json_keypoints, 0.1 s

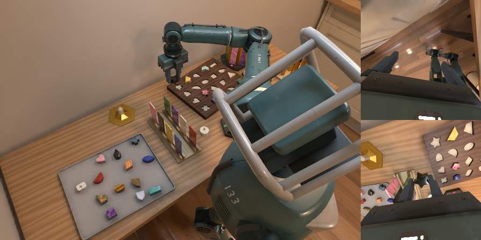R 316 -513 172, 1 0 -100, -76 -65 -1, 37. L 311 362 232, 0 0 -100, 0 -100 0, 110. Base. Camera 208 295 922, 6 -62 -78, -99 -10 0
{"right": {"points": [315.1, -513.3, 291.7, 337.3, -494.8, 171.9, 294.4, -531.5, 171.6]}, "left": {"points": [311.1, 361.6, 352.4, 311.2, 296.6, 232.5, 311.2, 426.6, 232.4]}, "base": [0.0, 0.0, 0.000]}

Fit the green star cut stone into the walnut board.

{"right": {"points": [310.5, -568.1, 265.7, 319.0, -561.5, 145.8, 303.7, -574.3, 145.7]}, "left": {"points": [311.5, 361.7, 352.5, 311.6, 296.7, 232.5, 311.5, 426.7, 232.5]}, "base": [-0.1, 0.1, 0.000]}
